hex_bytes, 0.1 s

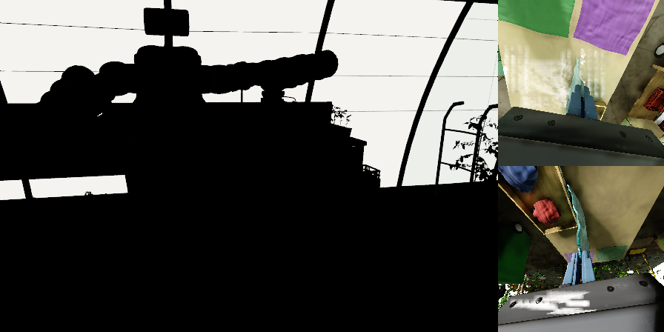R -339 172 971, 54 84 7, -22 7 97, 5. L 64 191 1059, -4 100 -8, 22 -6 -97, 3. Base. Camera 1282, 0 23 97, 100 -1 0

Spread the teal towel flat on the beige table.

82583B83482E7FF7E5EF87FD7CA8407B67FE81DFFD800800800
